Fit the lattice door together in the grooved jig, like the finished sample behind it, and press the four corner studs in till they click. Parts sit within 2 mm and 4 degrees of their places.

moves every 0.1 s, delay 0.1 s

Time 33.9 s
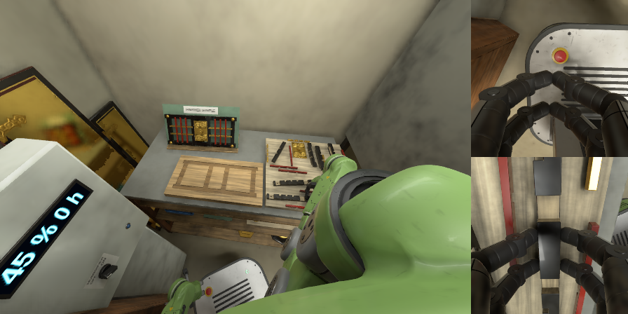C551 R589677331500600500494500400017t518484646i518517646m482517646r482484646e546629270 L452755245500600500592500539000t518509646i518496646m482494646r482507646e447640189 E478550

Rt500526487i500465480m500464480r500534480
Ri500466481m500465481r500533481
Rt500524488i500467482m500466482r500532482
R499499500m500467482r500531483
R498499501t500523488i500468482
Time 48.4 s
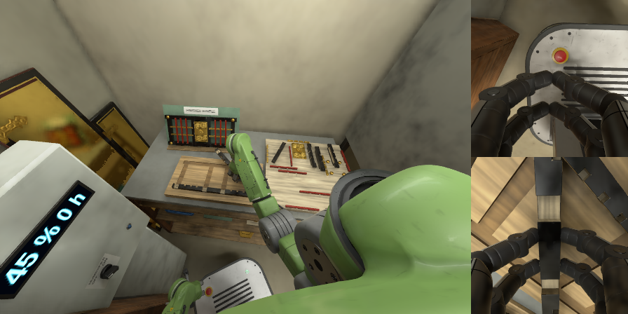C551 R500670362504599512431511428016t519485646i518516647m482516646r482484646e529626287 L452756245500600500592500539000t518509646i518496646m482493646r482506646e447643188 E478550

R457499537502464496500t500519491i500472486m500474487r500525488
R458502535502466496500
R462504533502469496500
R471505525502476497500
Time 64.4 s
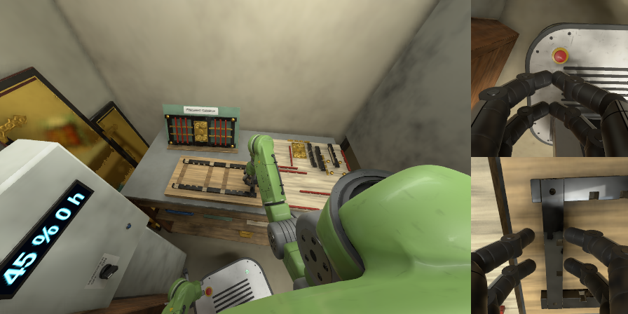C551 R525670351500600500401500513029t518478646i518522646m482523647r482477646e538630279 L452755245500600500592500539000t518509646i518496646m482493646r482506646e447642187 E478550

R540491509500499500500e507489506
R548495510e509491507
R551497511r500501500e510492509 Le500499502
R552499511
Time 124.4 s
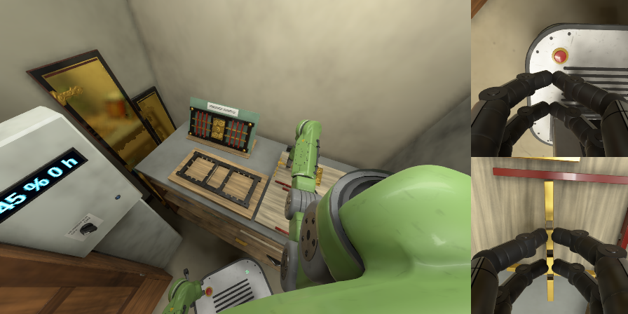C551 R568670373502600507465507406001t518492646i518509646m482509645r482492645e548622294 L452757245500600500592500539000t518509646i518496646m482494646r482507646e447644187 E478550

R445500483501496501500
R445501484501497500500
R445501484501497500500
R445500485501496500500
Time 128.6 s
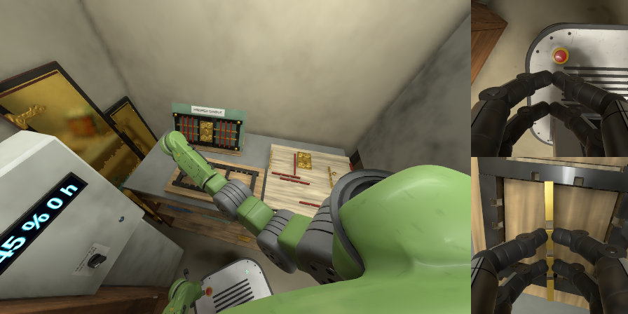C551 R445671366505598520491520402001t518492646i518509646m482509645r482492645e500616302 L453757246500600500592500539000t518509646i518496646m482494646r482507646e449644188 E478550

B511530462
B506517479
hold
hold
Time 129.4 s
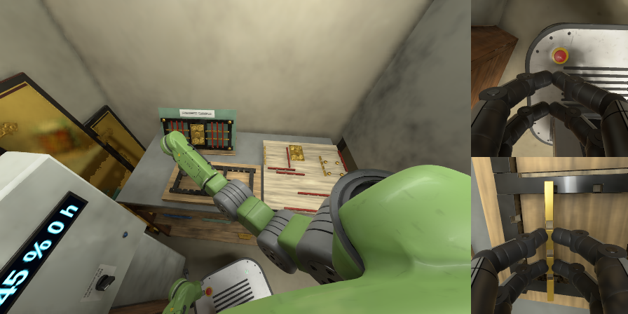C551 R445670365504598519491520402001t518492646i518509646m482509645r482492645e498616301 L452757245500600500592500539000t518509646i518496646m482494646r482507646e447644187 E478550

hold
hold
hold
R502505500
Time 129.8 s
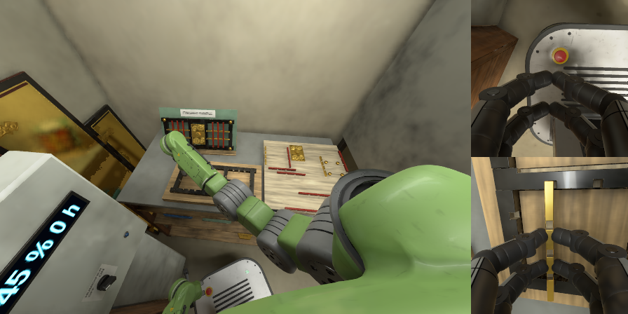C551 R445671365505598519491520402001t518492646i518509646m482509645r482492645e499616301 L452757245500600500592500539000t518509646i518496646m482494646r482507646e448644187 E478550

R502510501500499500500
R502511501
R501507500
R499504499
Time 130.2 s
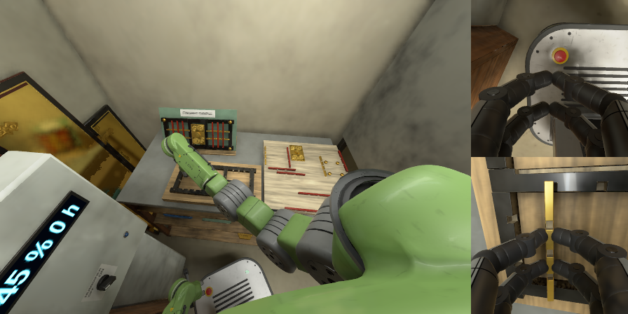C551 R445674366505598519491520402001t518492646i518509646m482509645r482492645e499617301 L452757245500600500592500539000t518509646i518496646m482494646r482507646e448644187 E478550

R497501499
R498501499500500501500
R500501499500500503500
R501501497
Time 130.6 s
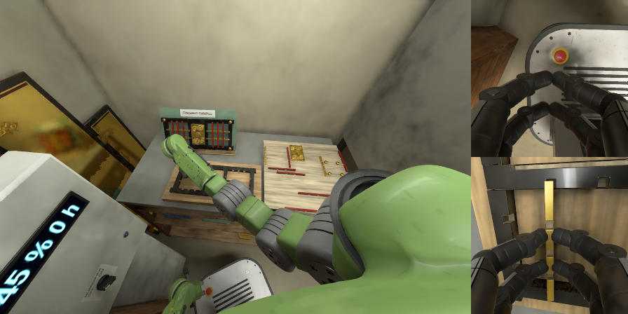C551 R444675366504598519491519402001t518492646i518509646m482509645r482492645e499618301 L452757245500600500592500539000t518509646i518496646m482494646r482507646e448644187 E478550

R501500496
R501501498495500501500
R501502501489500501500
R502504503486500501500
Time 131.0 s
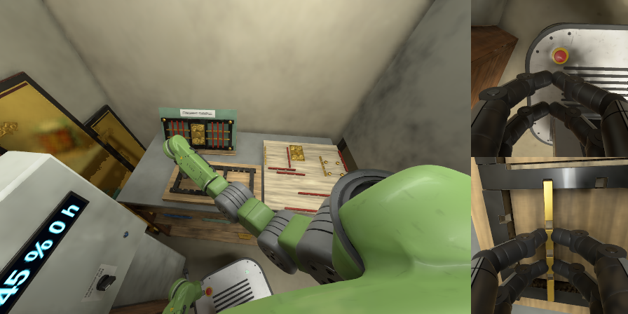C551 R444676365501599515491515402001t518492646i518509646m482509645r482492645e499616304 L452757245500600500592500539000t518509646i518496646m482494646r482507646e448644187 E478550

R503505503487500501500
R503505502492500501500
R502503501497500501500
Lt500497499
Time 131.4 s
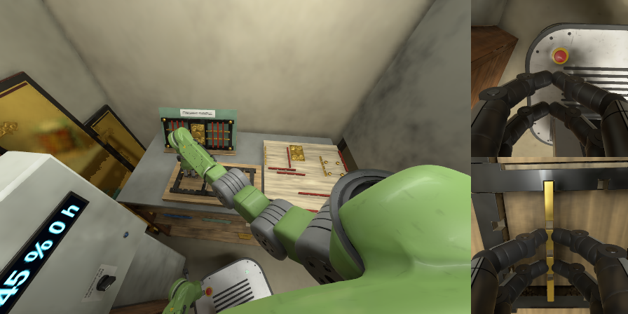C551 R445678366501600500491500400001t518492646i518509646m482509645r482492645e497612309 L452757245500600500592500539000t518509646i518496646m482494646r482507646e448644187 E478550

hold
hold
hold
Rt500514493i500479490m500480490r500520490
Rt500499500i500499500m500499500r500501500
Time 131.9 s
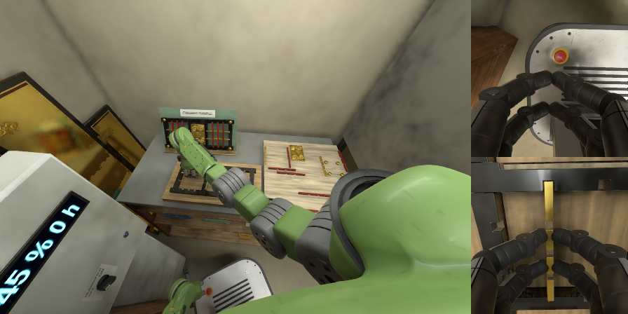C551 R445678366500600500491500400004t518490646i518510646m482510646r482490646e497612310 L452757245500600500592500539000t518508646i518496646m482494646r482507646e448644187 E478550

Ri500501500m500501500r500499500
Rt500499500i500501500m500501500r500499500 Lt500498499
Rt500499499i500501499m500501499r500499499
Rt500498499i500502499m500502499r500498499
Rt500497500i500503500m500503500r500497500
Ri500503500m500503500
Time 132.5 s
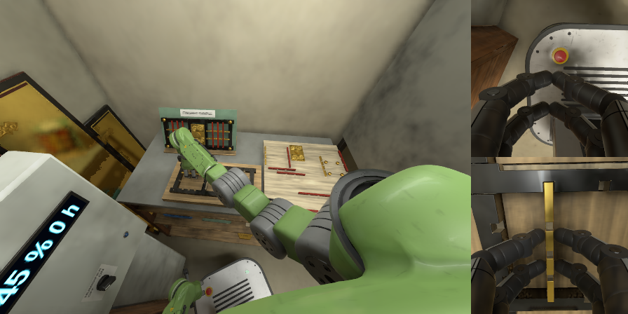C551 R445678366500600500491500400008t518488645i518512646m482512645r482488645e498612309 L452757245500600500592500539000t518509646i518496646m482494646r482507646e448644187 E478550

R501495499t500497501
R501489499m500502501r500498501
R501486500i500501501
R502488500t500499500
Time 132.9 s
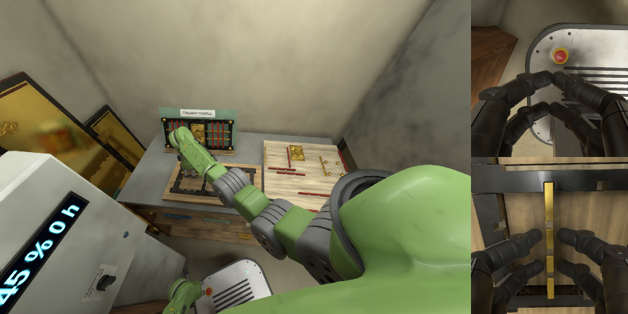C551 R445676366500600500491500400014t518485646i518515646m482515646r482486646e498611309 L452757245500600500592500539000t518509646i518496646m482494646r482507646e448644187 E478550

R509489500500502500500r500499500
R520488500500505500500t500499500r500499500
R533488502500508500500i500501500m500501500r500499500
R545491503500511500500r500499500
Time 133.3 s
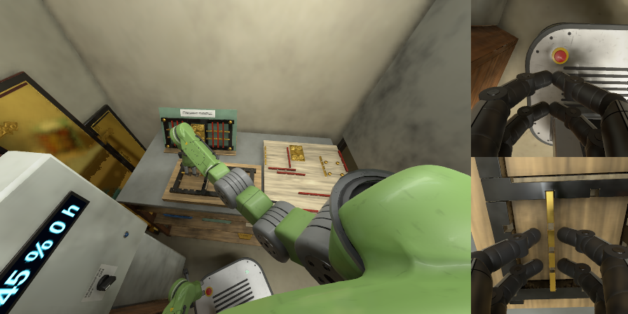C551 R450671366500600500487500401015t518484646i518516647m482516646r482485646e503613308 L452757245500600500592500539000t518509646i518496646m482494646r482507646e448644187 E478550

R552495503499513500500
R555498504499514499500
R556499504499514499500
R556500504500514499500
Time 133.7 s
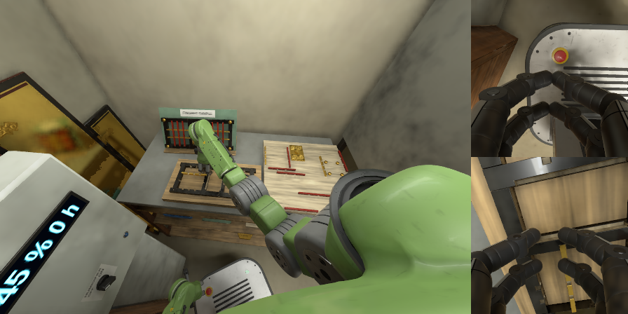C551 R471669368499600500469500405017t518484646i518517647m482517646r482484646e515618304 L452757245500600500592500539000t518509646i518496646m482494646r482507646e448644187 E478550

R556500504500514499500
R556500504500515499500
R556500504499515499500
R556500504499514499500
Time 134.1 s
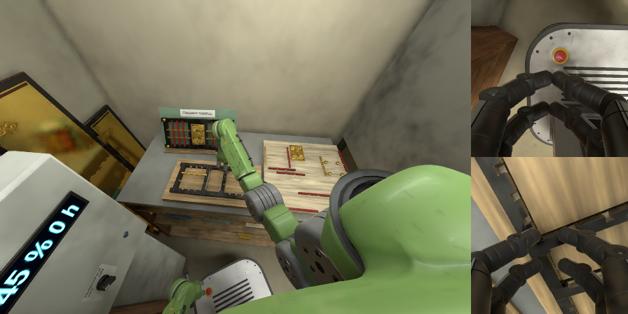C551 R494669370499600501450500413017t518484646i518517647m482517646r482484646e526621300 L452757245500600500592500539000t518509646i518496646m482494646r482507646e448644187 E478550

R556500504500514500500e521500496
R555499504500514500500e520499495
R555500503500514499500e519499497 Le500499502
R555500503500514499500
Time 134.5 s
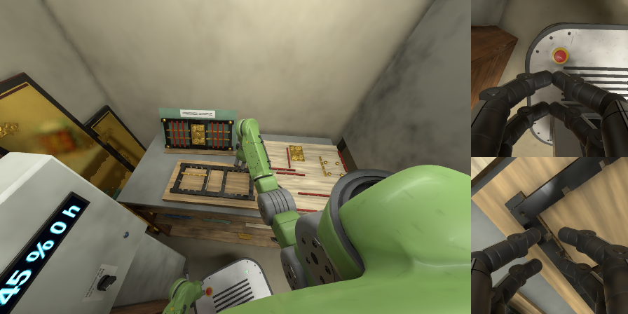C551 R513670372499600500436500424017t518484646i518517647m482517646r482484646e532622298 L452758245500600500592500539000t518509646i518496646m482494646r482507646e448644188 E478550

R555500503500514499500
R555499504500514499500
R554499504500514499500
R554499504500514500500
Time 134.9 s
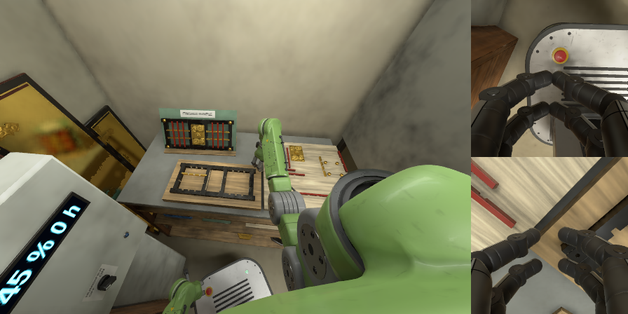C551 R539670374500600500420500440017t518484646i518517647m482517646r482484646e541623299 L452758245500600500592500539000t518509646i518496646m482494646r482507646e447644188 E478550

R555500504500514500500
R555500503500514499500
R554499503500514499500
R554499503500514499500
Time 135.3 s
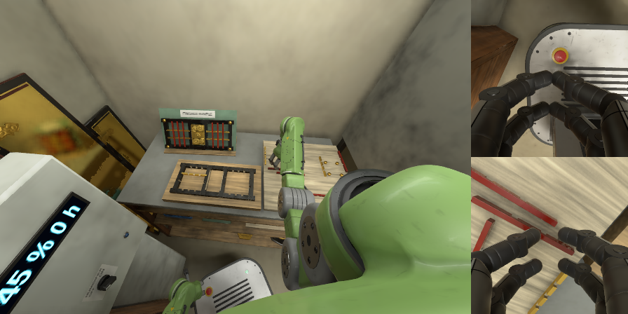C551 R559670376499600500411499455017t518484646i518517647m482517646r482484646e547622301 L452758245500600500592500539000t518509646i518496646m482494646r482507646e447644188 E478550

R554499504500513499500
R554499504500513499500
R554498504501514499500
R554498503501514499500
